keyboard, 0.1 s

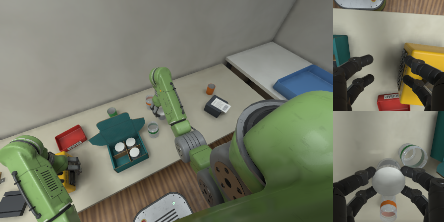R -26 661 484, 0 100 2, -88 1 -47, 38, tips 18 -27 146, 18 27 146, -18 27 146, -18 -27 146. L -420 661 153, 0 100 0, -88 0 -48, 49, tips 19 32 147, 18 -33 147, -18 -33 147, -18 33 147. Base. Camera 852, 0 81 59, 100 0 0

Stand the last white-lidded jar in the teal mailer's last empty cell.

R> a12 r3 s22 x15
